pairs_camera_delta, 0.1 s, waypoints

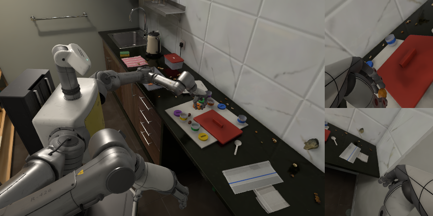R -10 242 566, -4 79 61, 100 3 3, 104, tips 9 -10 133, 25 112 135, 6 113 135, -11 113 131. L 231 -5 1283, -4 79 61, -96 15 -25, 17, tips 16 -33 134, 26 -67 136, 7 -65 135, -11 -45 64. Base. Camera 855, 4 -79 -61

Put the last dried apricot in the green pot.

R: position x=+0 y=+0 z=+0 rotation rx=+0.0 ry=+0.0 rz=+0.2 index index_x=+0 index_y=+0 index_z=+0 | L: position x=-12 y=+20 z=-46 rotation rx=-0.4 ry=+6.5 rz=+5.2 grip=-14 thumb thumb_x=+1 thumb_y=-5 thumb_z=-1 index index_x=-1 index_y=+3 index_z=-1 middle middle_x=+0 middle_y=+2 middle_z=-1 ring ring_x=+0 ring_y=+1 ring_z=+2 | base forward=+0 left=+0 turn_left=+0.0
